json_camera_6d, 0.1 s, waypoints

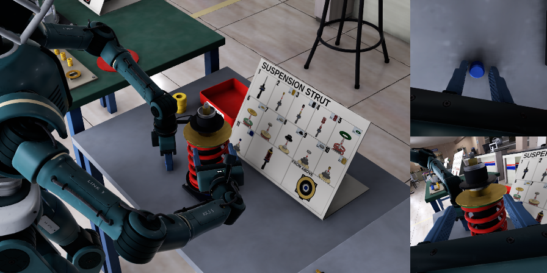R 21 38 1632, -16 -62 77, 99 -14 10, 80. L -109 77 1937, 3 77 63, 11 63 -77, 36. Base. Camera 2022, -4 -78 -63
{"right": {"position": [0.021, 0.038, 1.632], "rotation": [-0.046, -0.775, -0.630, 0.986, -0.137, 0.097], "gripper": 0.080}, "left": {"position": [-0.109, 0.077, 1.937], "rotation": [0.994, -0.093, 0.063, 0.108, 0.627, -0.772], "gripper": 0.036}, "base": [0.000, 0.000, 0.000]}

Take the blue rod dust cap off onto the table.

{"right": {"position": [0.021, 0.037, 1.632], "rotation": [-0.046, -0.777, -0.628, 0.986, -0.137, 0.096], "gripper": 0.080}, "left": {"position": [-0.111, 0.048, 1.914], "rotation": [0.993, -0.104, 0.063, 0.114, 0.625, -0.772], "gripper": 0.036}, "base": [0.000, 0.000, 0.000]}
